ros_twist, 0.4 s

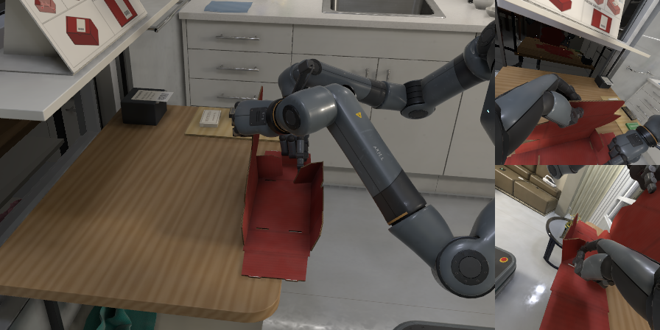R 531 -163 816, -12 15 -98, 12 98 14, 0, tips 35 77 95, 30 110 121, 6 40 65, -13 37 59. L 623 33 1026, -2 -82 -57, -100 0 4, 0, tips 18 -44 121, 24 -57 124, 6 -59 124, -14 -60 121. Base. Camera 529 997 1487, 10 -85 -51, -99 -12 1

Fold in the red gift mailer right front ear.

right_twist: {linear: {x: -0.023, y: 0.044, z: -0.010}, angular: {x: -0.04, y: 0.07, z: 0.13}}
right_gripper: {position: 0.000}
right_thumb: {thumb_x: 0.000, thumb_y: 0.000, thumb_z: 0.000}
right_index: {index_x: 0.000, index_y: 0.000, index_z: 0.000}
right_middle: {middle_x: 0.000, middle_y: 0.000, middle_z: 0.000}
right_ring: {ring_x: 0.000, ring_y: 0.000, ring_z: 0.000}
left_twist: {linear: {x: 0.000, y: 0.000, z: 0.000}, angular: {x: 0.00, y: 0.00, z: 0.00}}
left_gripper: {position: 0.000}
left_thumb: {thumb_x: -0.004, thumb_y: -0.001, thumb_z: 0.001}
left_index: {index_x: 0.000, index_y: 0.000, index_z: 0.000}
left_middle: {middle_x: 0.000, middle_y: 0.000, middle_z: 0.000}
left_ring: {ring_x: 0.000, ring_y: 0.000, ring_z: 0.000}
cmd_vel: {linear: {x: 0.000, y: 0.000}, angular: {z: 0.000}}
